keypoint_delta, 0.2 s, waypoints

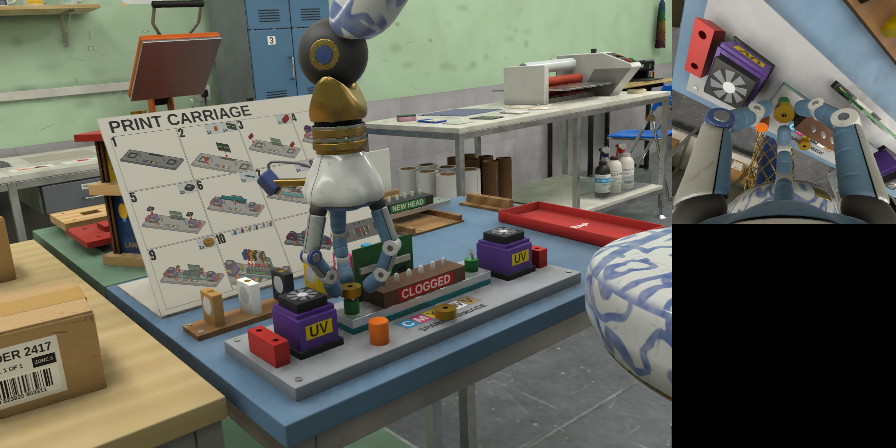R -3 246 711, 0 100 0, 75 0 66, 30, tips 0 -23 147, 20 11 146, -20 12 146. Base. Camera 304, -2 24 97, 100 8 0

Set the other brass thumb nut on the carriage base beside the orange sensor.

R499503500496501520508500480i500500500m500500500 B500500500
